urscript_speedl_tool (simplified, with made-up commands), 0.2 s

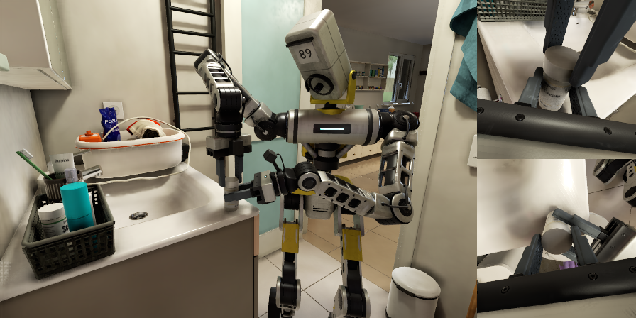R -26 214 605, 0 100 0, 84 0 54, 41. L -28 255 604, -96 26 9, 9 0 100, 37. Camera 297, 0 25 97, 100 2 0

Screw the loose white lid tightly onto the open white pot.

right: speedl(in_tool([0.004, 0.000, 0.001, 0.00, 0.00, 0.00]), a=5)
right: rq_move(184)
left: speedl(in_tool([0.000, 0.000, 0.000, 0.00, 0.00, 0.00]), a=5)
left: rq_move(192)
